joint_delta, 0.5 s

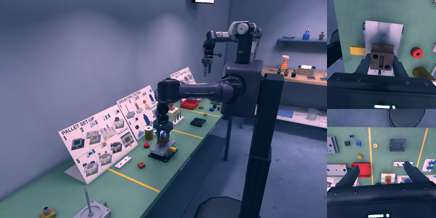R joints 15 130 3 121 -84 43 120, 334 -388 379, 0 0 -100, 0 100 0, 110. L joints 102 47 -119 112 -68 -1 57, 429 211 100, 0 1 -100, 100 -8 0, 50. Torso joints 837. Base. Camera -54 1191 766, 40 -83 -39, -90 -43 -2

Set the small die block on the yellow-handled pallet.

R501500499500500500500500 L486498496493511489495486 B500500500
